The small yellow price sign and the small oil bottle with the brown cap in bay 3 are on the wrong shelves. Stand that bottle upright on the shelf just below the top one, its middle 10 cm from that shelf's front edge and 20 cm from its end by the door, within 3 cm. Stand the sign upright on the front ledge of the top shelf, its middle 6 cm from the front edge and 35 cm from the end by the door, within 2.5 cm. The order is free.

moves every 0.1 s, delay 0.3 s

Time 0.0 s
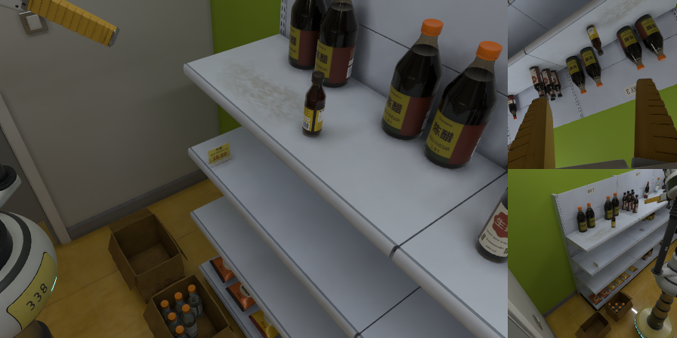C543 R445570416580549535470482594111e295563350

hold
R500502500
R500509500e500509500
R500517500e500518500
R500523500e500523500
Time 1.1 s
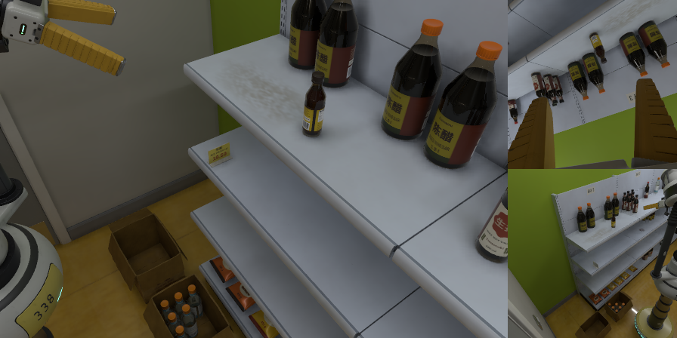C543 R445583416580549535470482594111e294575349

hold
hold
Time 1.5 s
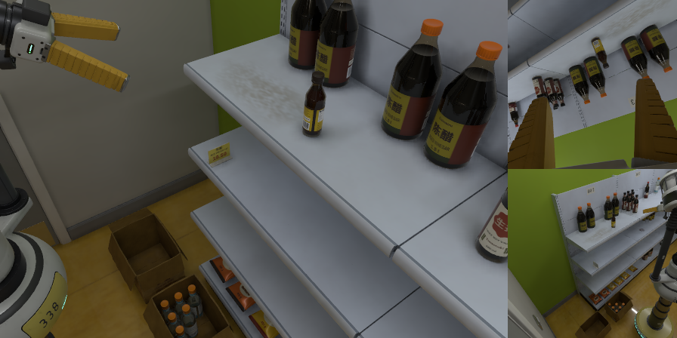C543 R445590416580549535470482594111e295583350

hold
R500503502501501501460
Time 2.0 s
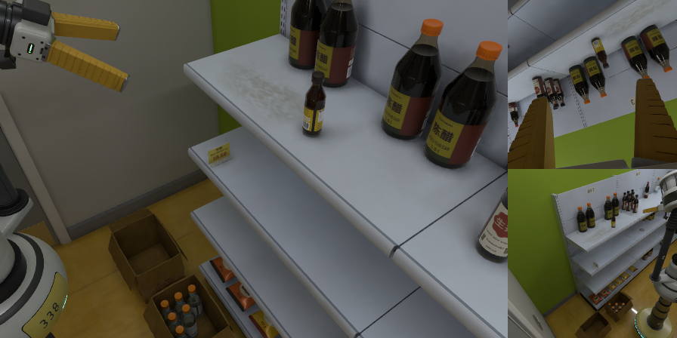C543 R445589416580549535470482594111e295583350

R505522516507507507460
R505526519508509508460
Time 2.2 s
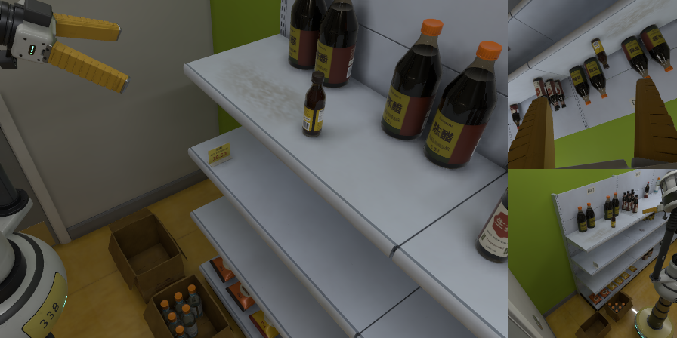C543 R445591417580550535472480594111e296583348

R505528521510510509475
R505529523510511510500
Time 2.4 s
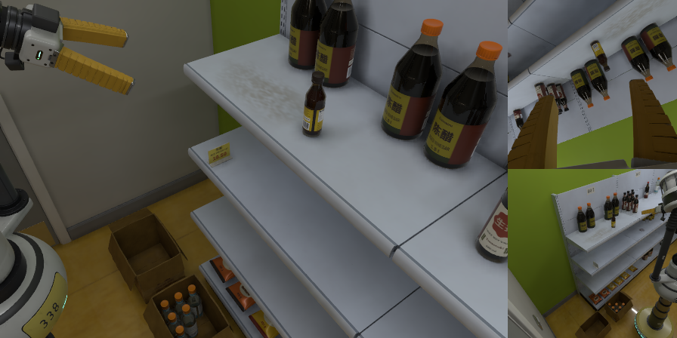C543 R446595420579551534476475594085e298582346

R505531524510511510500
R505532525511512510500
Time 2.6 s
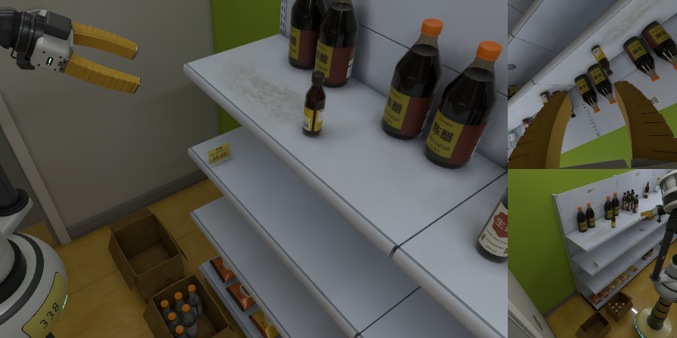C543 R447600424578553532484468593053e303579343

R505532525511513510500
R505531525511513510500
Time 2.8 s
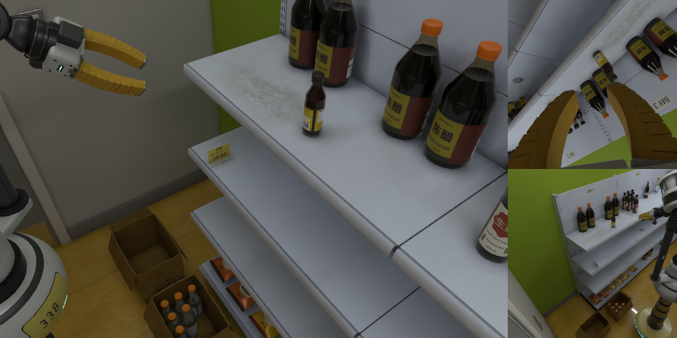C543 R448606428577556530494460591042e309576342

R505531525511512510500
R504531525511512510500
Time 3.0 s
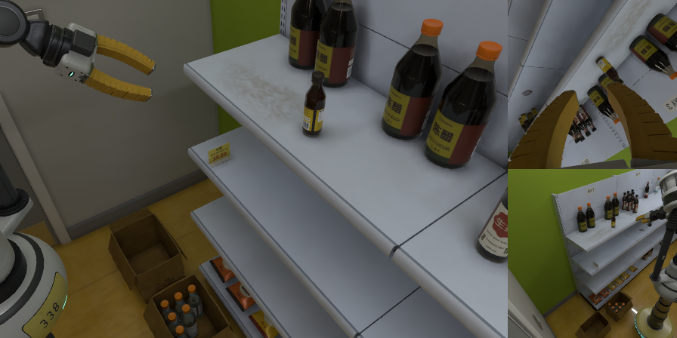C543 R450613434576559528504453588042e316572343

R505532526510513510500
R505531525510513510500
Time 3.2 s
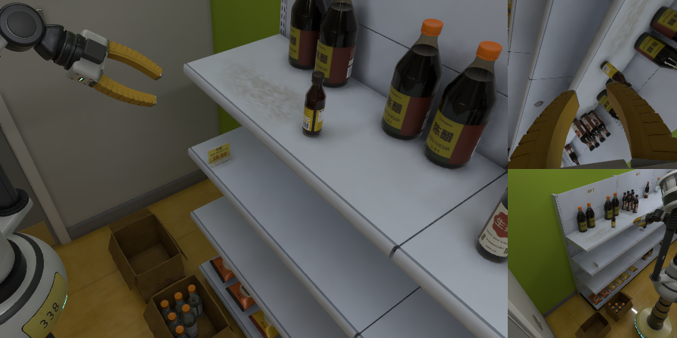C543 R451620439575562525516446583042e323567346

R505531526511513510500
R504531526511513510500
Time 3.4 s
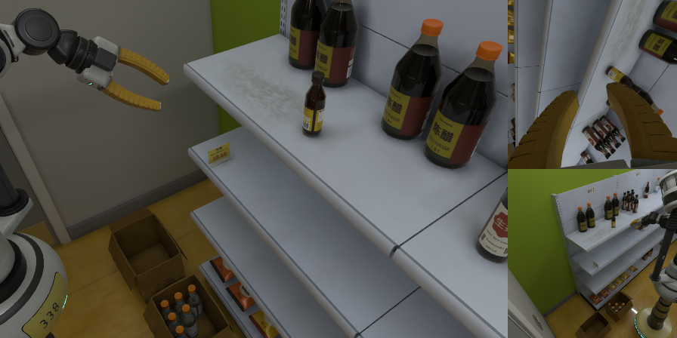C543 R452627444573565524528441576042e330564350

R504531525510513510500
R504532526510513510500
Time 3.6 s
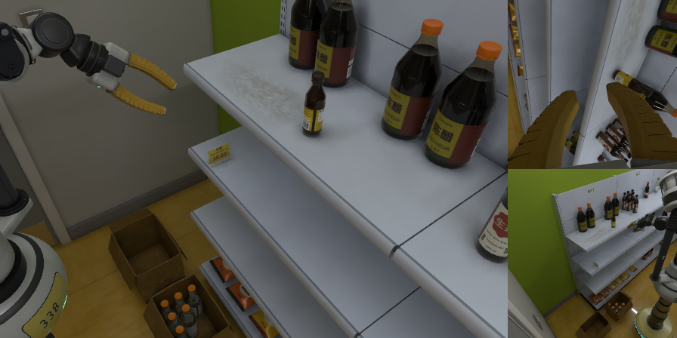C543 R453634450571568521539438568042e337560356

R504533527510513509500
R505533527510513509500
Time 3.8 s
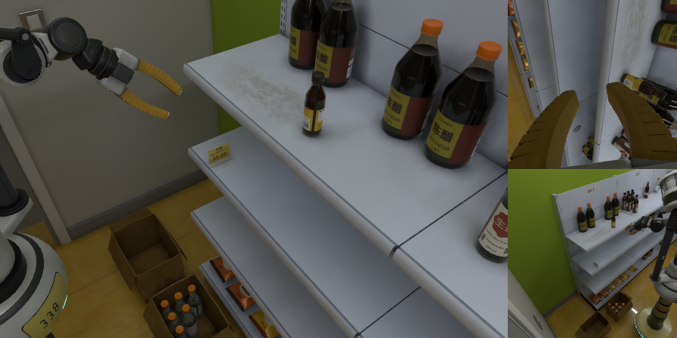C543 R454641456568571520550436558042e344558363

R505533526510513510500
R504532526510513510500
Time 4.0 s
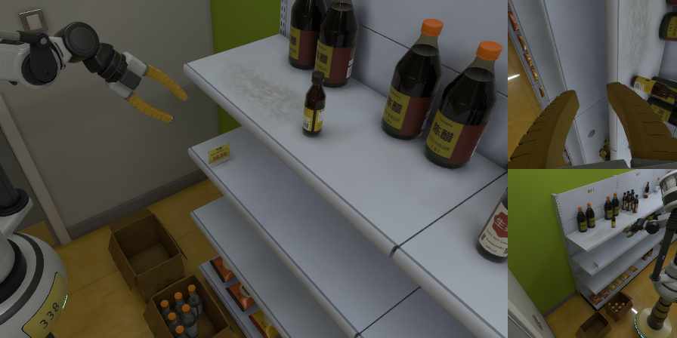C543 R455648461565574519560435548042e350557371

R503532527510514509500
R503532528510514509500
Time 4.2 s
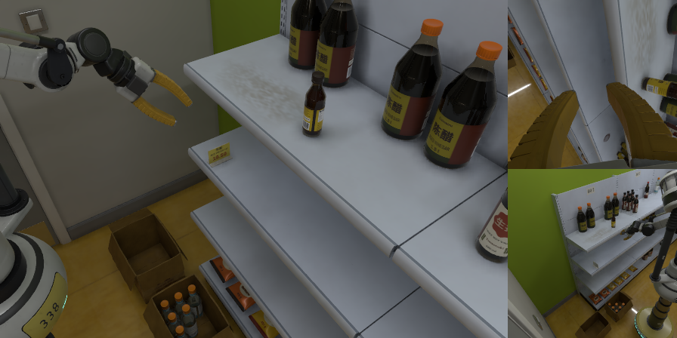C543 R456655467562576518568436536042e357557379

R503532528509514509500
R504532528509514509500
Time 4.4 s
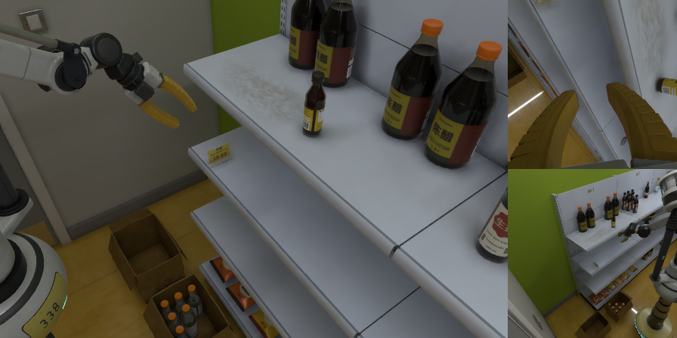C543 R457662472559579518575439524042e363558387

R503533528509515508500
R502533529509515508500
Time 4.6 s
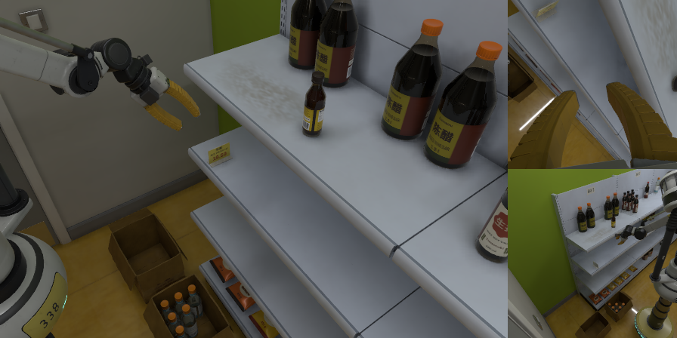C543 R458671480555582517582443508042e371561399

R501533529509515508500
R502532528509515508500
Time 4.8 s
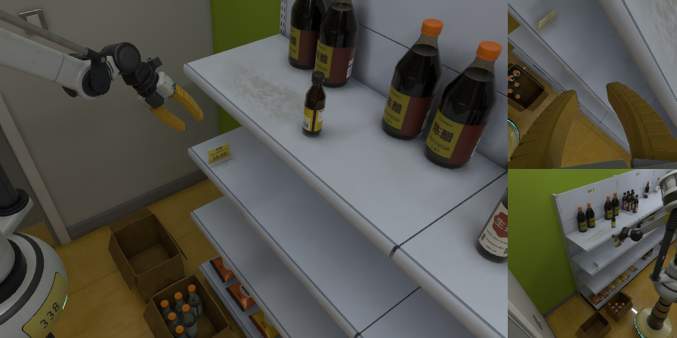C543 R459676485553583517585447499042e374562402

R502532529509515508500
R501532529508515507500
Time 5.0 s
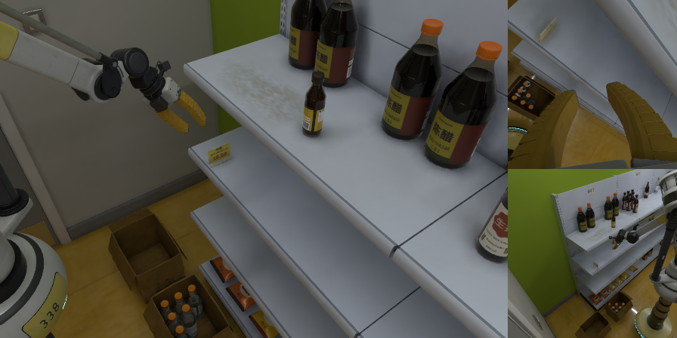C543 R459684491550585517587452485042e378566410

R500533530509515507500
R500533531509515507500
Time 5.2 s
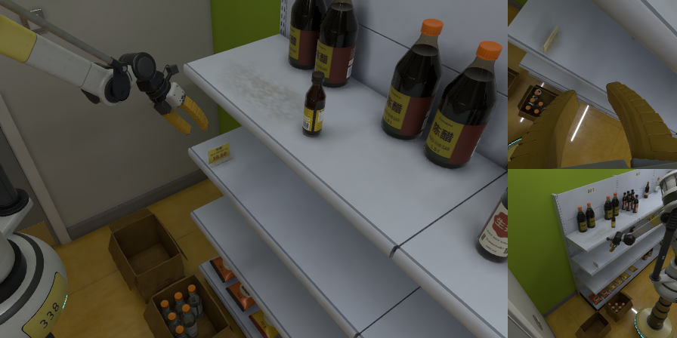C543 R459691497547587517587459472042e382571417

R500532530508515507500
R500533530508516507500
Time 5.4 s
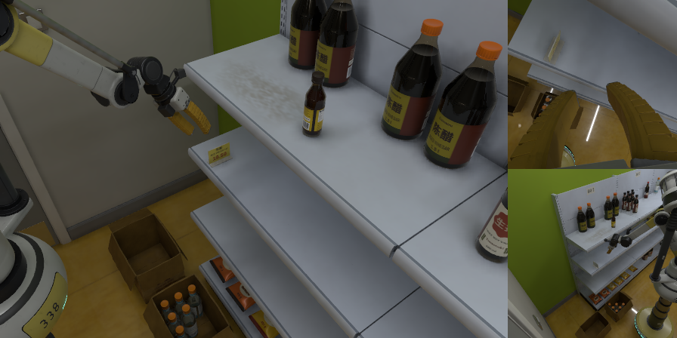C543 R460698503545588517585465460042e386576424

R499534531509516507500
R500533532510515507500
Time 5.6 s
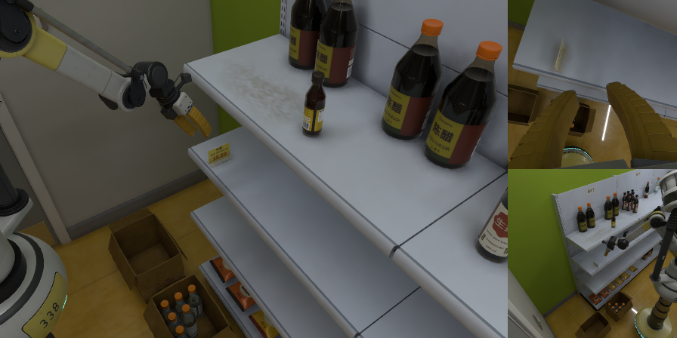C543 R460705510542589518581472448042e389582430

R500531529509513507500
R500528526508512507500
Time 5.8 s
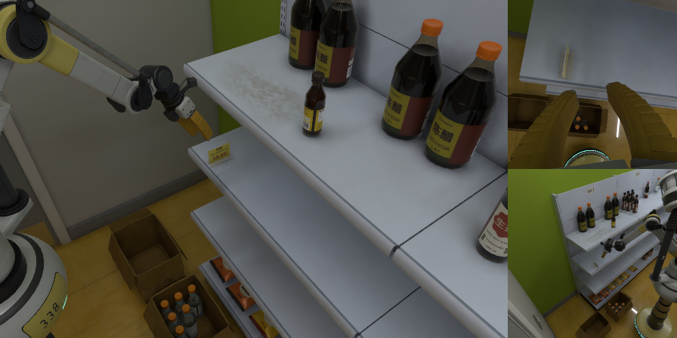C543 R460712516540590518575479437042e391588436

R499520520506509505500
R500512512504505503500
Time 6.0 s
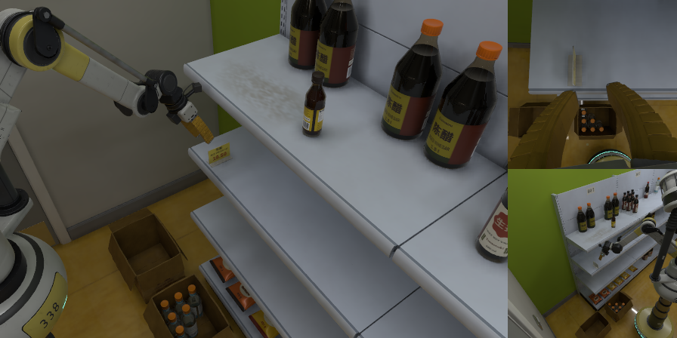C543 R460720523537591520568488428042e394595441

R500505504
R500501501
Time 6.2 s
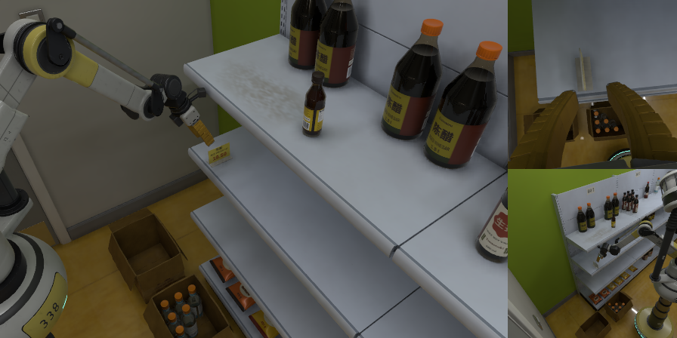C543 R460726529535591521561495421042e395602445

hold
hold
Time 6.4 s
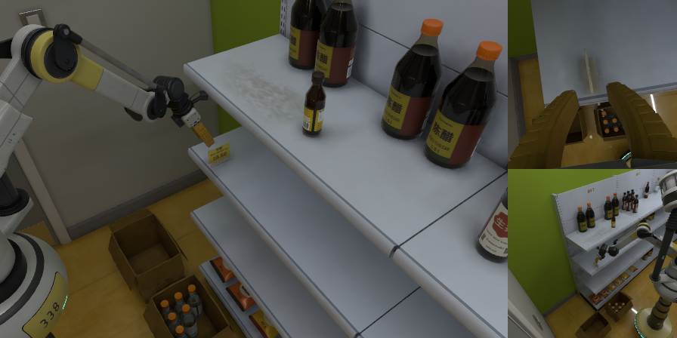C543 R460729532533592522558499418042e396605447

R501506500
R503514502
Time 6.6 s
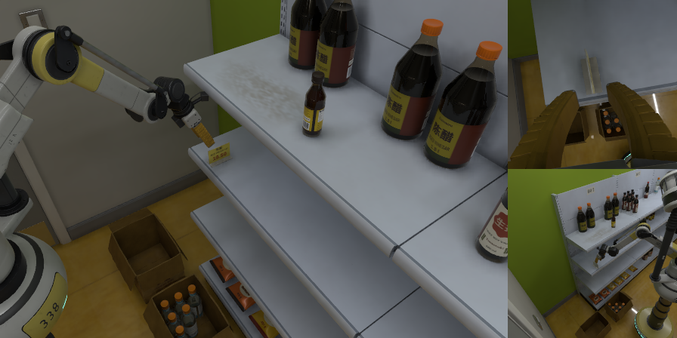C543 R460729532533591523557500418042e396605447

R506526504
R509535506500501500500
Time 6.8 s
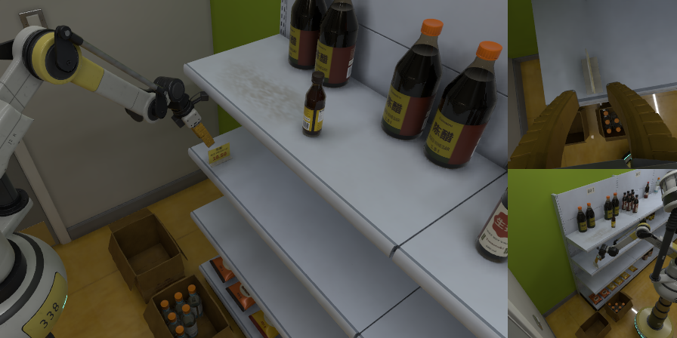C543 R460729533533591523558500418042e396605447

R511536507
R511533507
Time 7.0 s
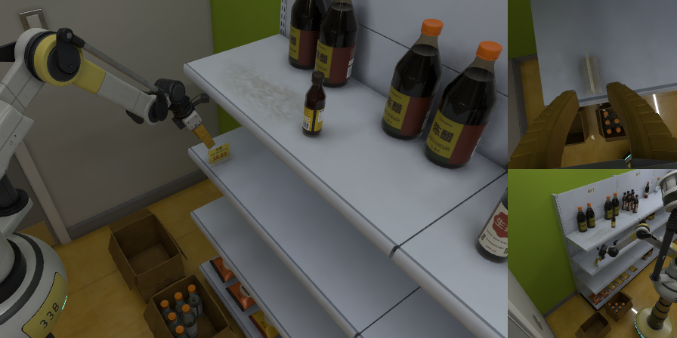C543 R460732533533591523558500418042e397607448

R508525506
R505515504
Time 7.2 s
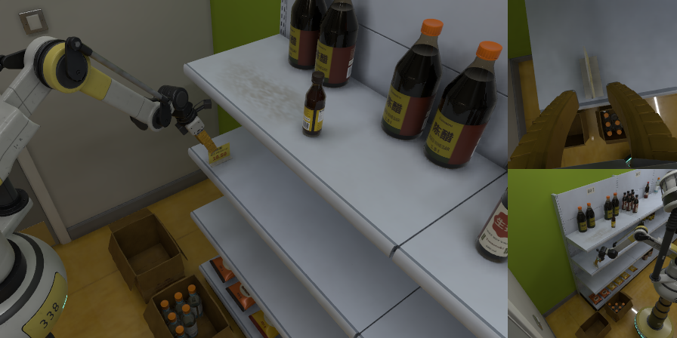C543 R462739534533591523557500418042e399614450

R502506501
R500502500
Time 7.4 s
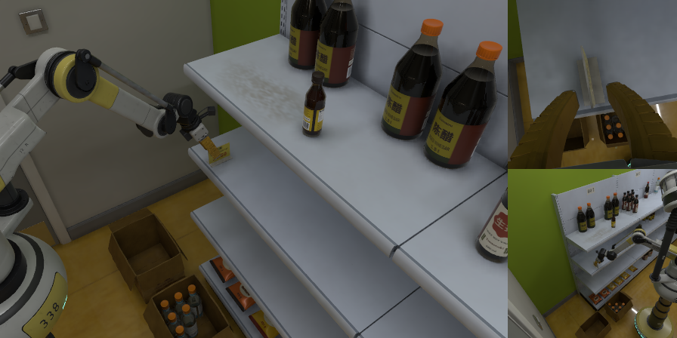C543 R464747536533591523557500418042e401621452

hold
R500500500500500500460
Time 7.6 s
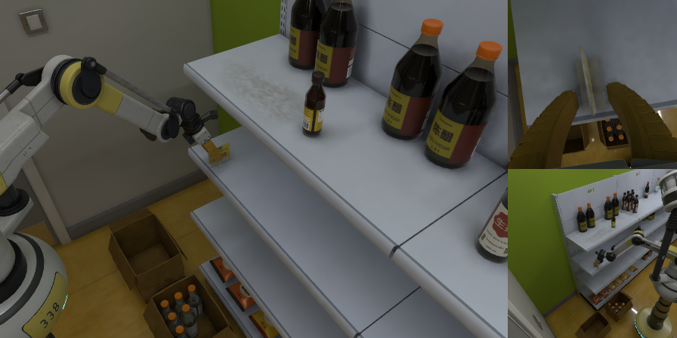C543 R466750537533591523557500418042e402625453

R500500500500500500460
R500500500500500500460
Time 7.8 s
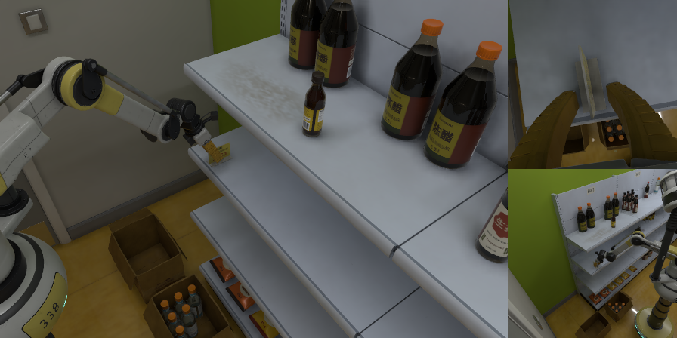C543 R466751537533591523557500418042e402626453

hold
hold
R500500500500500500474
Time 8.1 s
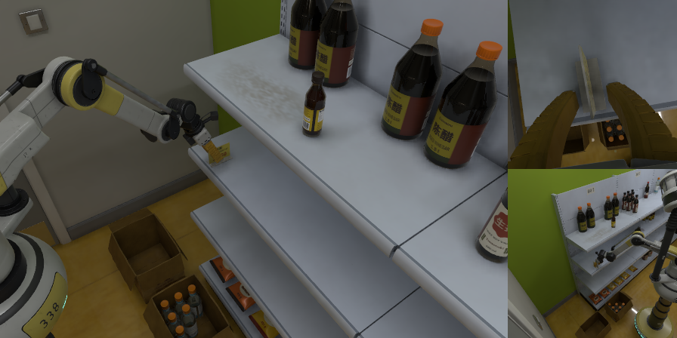C543 R466751537533591523557500418042e402626453

hold
hold
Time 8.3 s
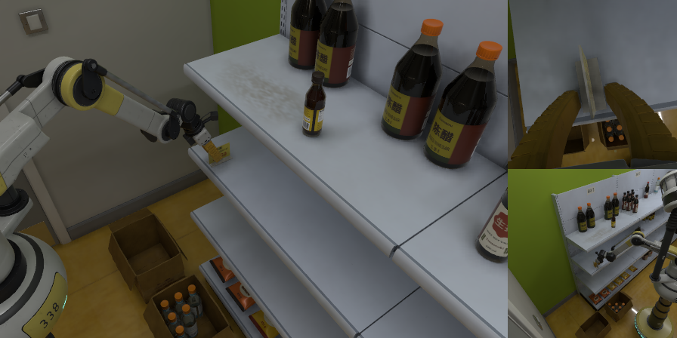C543 R466751537533591523557500418026e402626453

R500499500
R498495499
